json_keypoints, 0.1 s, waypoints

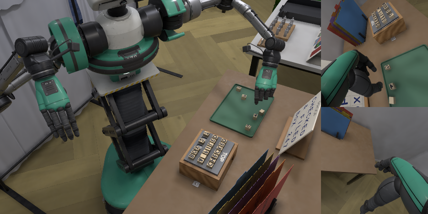R 351 -302 366, 1 0 -100, 100 0 1, 96, tips 15 -12 123, 21 106 124, 4 106 125, -13 107 122, -28 104 102. L 393 418 136, -1 2 -100, -63 78 2, 17, tips 15 -25 125, 15 -69 125, 6 -44 74, -10 -40 66, -21 -39 60. Base. Camera 983 -316 954, -64 31 -70, 48 88 -5
{"right": {"points": [350.7, -301.6, 485.7, 293.4, -301.5, 365.4, 409.4, -301.9, 366.0], "thumb": [15.0, -12.1, 123.1], "index": [21.1, 105.7, 124.2], "middle": [4.0, 106.3, 125.3], "ring": [-12.5, 106.7, 121.6], "little": [-28.1, 104.4, 102.2]}, "left": {"points": [393.7, 415.2, 256.2, 381.4, 431.9, 136.6, 404.5, 403.4, 135.8], "thumb": [15.0, -24.7, 124.5], "index": [14.9, -69.3, 125.2], "middle": [6.4, -43.6, 74.1], "ring": [-9.8, -40.2, 66.0], "little": [-21.4, -38.8, 59.8]}, "base": [0.0, 0.0, 0.000]}

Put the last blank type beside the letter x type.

{"right": {"points": [351.9, -300.7, 485.5, 293.9, -300.6, 365.5, 409.9, -300.6, 365.5], "thumb": [14.9, -12.0, 123.1], "index": [21.1, 105.6, 124.3], "middle": [3.9, 106.3, 125.3], "ring": [-12.6, 106.7, 121.6]}, "left": {"points": [387.3, 471.2, 191.2, 382.4, 489.2, 71.2, 394.2, 453.9, 71.2], "thumb": [15.1, -24.7, 124.5], "index": [14.8, -69.0, 125.1], "middle": [6.3, -43.5, 74.2], "ring": [-9.8, -40.3, 65.3], "little": [-21.2, -38.8, 59.8]}, "base": [0.0, -0.4, 0.000]}
